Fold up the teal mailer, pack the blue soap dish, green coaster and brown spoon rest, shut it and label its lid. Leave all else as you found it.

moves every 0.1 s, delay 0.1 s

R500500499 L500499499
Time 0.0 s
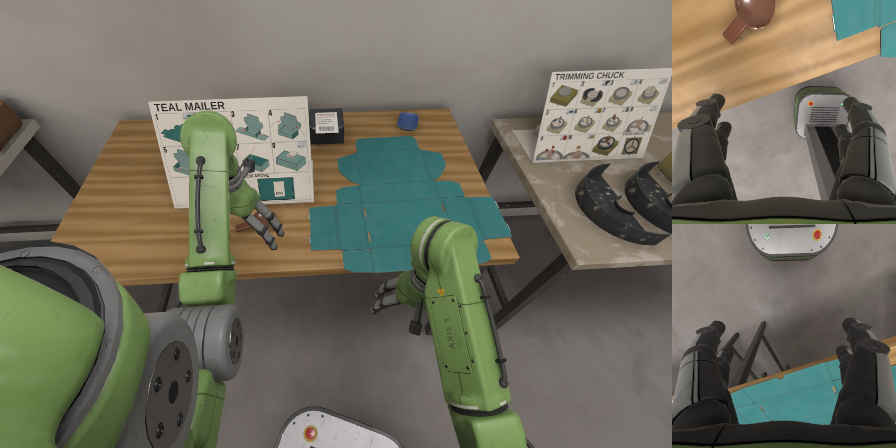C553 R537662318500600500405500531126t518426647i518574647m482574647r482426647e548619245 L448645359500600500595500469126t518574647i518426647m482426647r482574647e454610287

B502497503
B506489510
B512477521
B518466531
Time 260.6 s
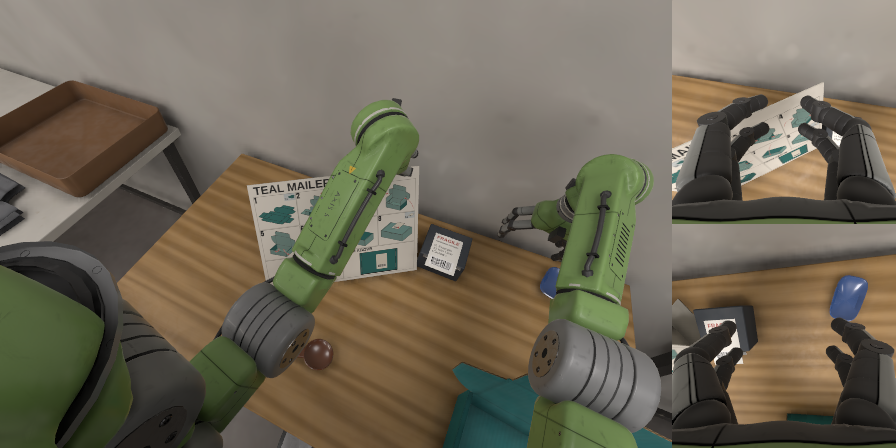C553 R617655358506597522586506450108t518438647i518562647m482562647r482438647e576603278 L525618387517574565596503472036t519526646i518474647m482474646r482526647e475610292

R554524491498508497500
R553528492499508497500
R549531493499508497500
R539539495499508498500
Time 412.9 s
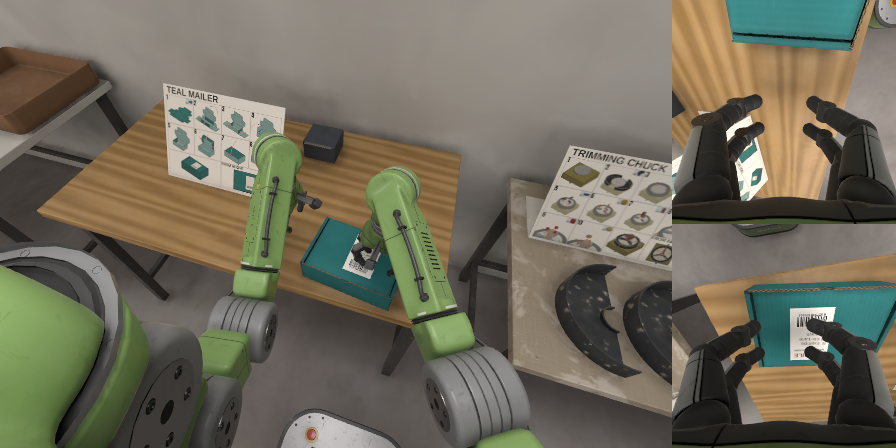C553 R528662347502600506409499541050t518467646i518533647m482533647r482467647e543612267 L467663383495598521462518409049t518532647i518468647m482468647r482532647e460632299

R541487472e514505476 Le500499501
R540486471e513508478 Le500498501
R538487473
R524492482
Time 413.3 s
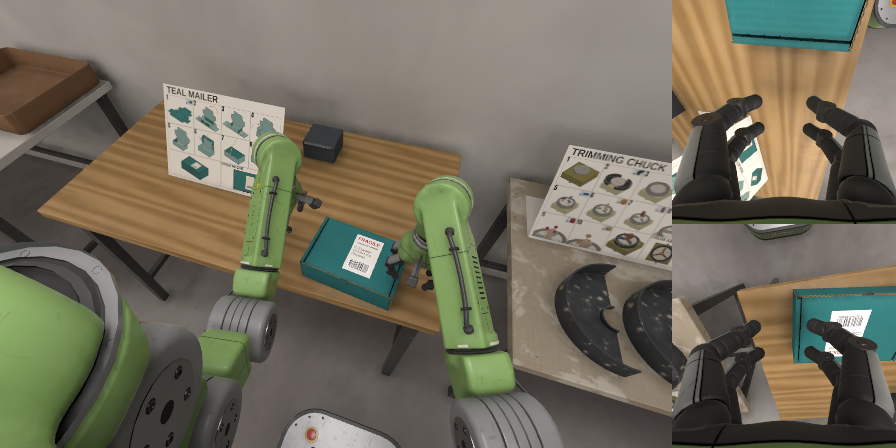C553 R544656336502600506409499541050t518467646i518533647m482533647r482467647e548614256 L467663383495598521462518409049t518532647i518468647m482468647r482532647e460632299

R509497492
hold
hold
hold
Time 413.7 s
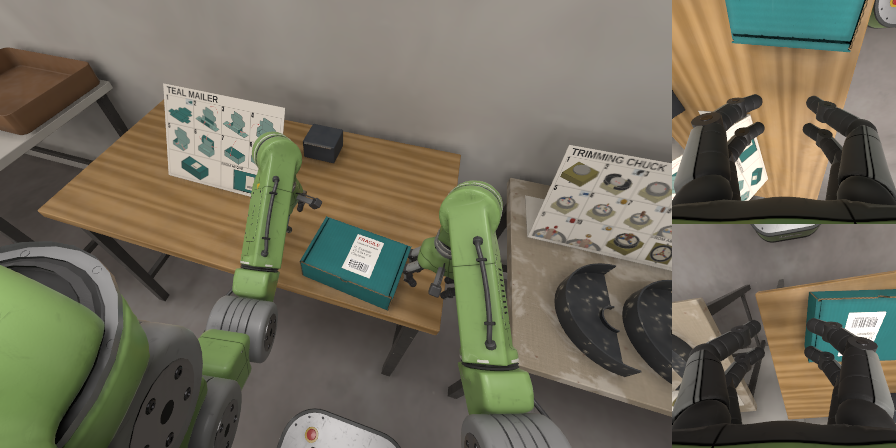C553 R549655333502600505409500541050t518467647i518533647m482533647r482467647e549613256 L467663383494598521462518409049t518532647i518468647m482468647r482532647e460632299

hold
hold
hold
hold
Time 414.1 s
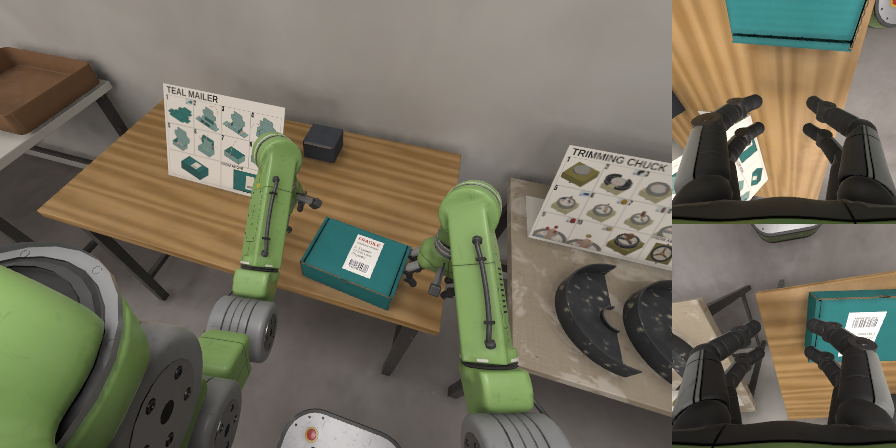C553 R549655333502600505409500541050t518467647i518533647m482533647r482467647e549613256 L467663383494598521462518409049t518532647i518468647m482468647r482532647e460632299

R500500499
hold
hold
hold
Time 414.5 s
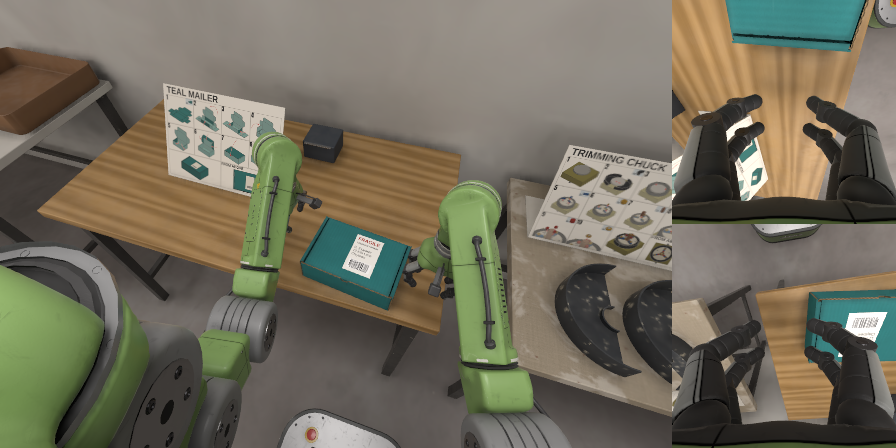C553 R549655333502600505409500541050t518467647i518533647m482533647r482467647e549613256 L467663383494598521462518409049t518532647i518468647m482468647r482532647e460632299

done
